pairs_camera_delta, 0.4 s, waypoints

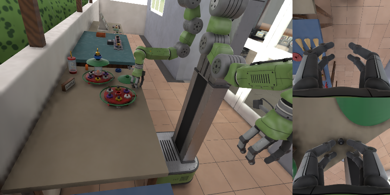R -71 -89 1207, -13 83 55, 49 -43 76, 27, tips 18 -22 146, 18 22 147, -18 21 146, -18 -21 146. L 315 163 458, -13 83 54, 98 3 20, 36, tips 18 26 146, 18 -26 146, -18 -26 146, -18 26 146. Base. Camera 611, 13 -83 -54

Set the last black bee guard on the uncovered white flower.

R: position x=+0 y=+5 z=+3 rotation rx=-0.1 ry=+0.0 rz=+0.1 grip=-2 thumb thumb_x=+0 thumb_y=+2 thumb_z=+0 index index_x=+0 index_y=-3 index_z=+0 middle middle_x=+0 middle_y=-2 middle_z=+0 ring ring_x=+0 ring_y=+2 ring_z=+0 | L: position x=+0 y=+0 z=+0 grip=+1 thumb thumb_x=+0 thumb_y=+0 thumb_z=+0 index index_x=+0 index_y=+0 index_z=+0 middle middle_x=+0 middle_y=+0 middle_z=+0 ring ring_x=+0 ring_y=+0 ring_z=+0 | base forward=+0 left=+0 turn_left=+0.0
